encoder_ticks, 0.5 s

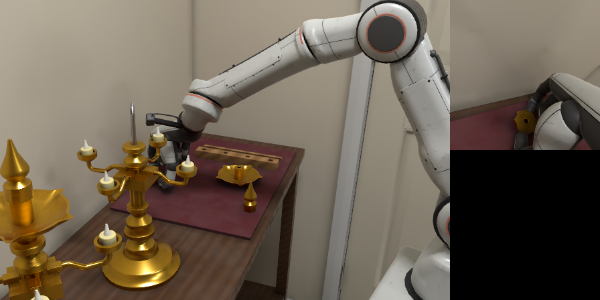R joints -7 25 98 -42 28 62, 760 61 753, 10 18 -98, 86 -50 0, 25, tips 23 34 155, 24 96 156, 9 64 89, -14 60 80, -31 60 72. Torso joints 306. Base. Camera -2 868 1345, 52 -75 -42, -82 -58 2
1971,2336,3164,1572,2365,2751,25,23,34,155,24,96,156,9,64,89,-14,60,80,-31,60,72,306,0,0,2048

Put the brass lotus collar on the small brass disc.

1988,2254,3118,1809,2446,2374,9,24,42,153,25,89,154,9,64,89,-15,60,79,-31,60,72,306,0,0,2048
